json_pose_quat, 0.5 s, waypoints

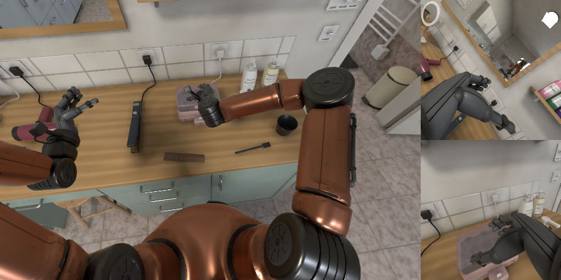R 608 -26 197, 57 58 -58, 72 -69 0, 63, tips 13 2 105, 18 77 106, 3 77 106, -15 80 103. L 465 276 370, 76 -64 13, -65 -74 15, 81, tips 13 10 103, 18 -89 104, 3 -89 105, -11 -90 102. Camera 48 -9 756, 52 -7 -85, -14 -99 0
{"right": {"position": [0.608, -0.026, 0.197], "rotation": [0.176, -0.819, -0.348, -0.420], "gripper": 0.063, "thumb": [0.013, 0.002, 0.105], "index": [0.018, 0.077, 0.106], "middle": [0.003, 0.077, 0.106], "ring": [-0.015, 0.080, 0.103]}, "left": {"position": [0.465, 0.276, 0.370], "rotation": [0.310, 0.635, -0.179, 0.684], "gripper": 0.081, "thumb": [0.013, 0.010, 0.103], "index": [0.018, -0.089, 0.104], "middle": [0.003, -0.089, 0.105], "ring": [-0.011, -0.090, 0.102]}}

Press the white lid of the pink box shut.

{"right": {"position": [0.563, -0.059, 0.265], "rotation": [0.177, -0.817, -0.347, -0.426], "gripper": 0.081, "thumb": [0.013, -0.011, 0.103], "index": [0.018, 0.089, 0.104], "middle": [0.003, 0.089, 0.105], "ring": [-0.010, 0.091, 0.102]}}
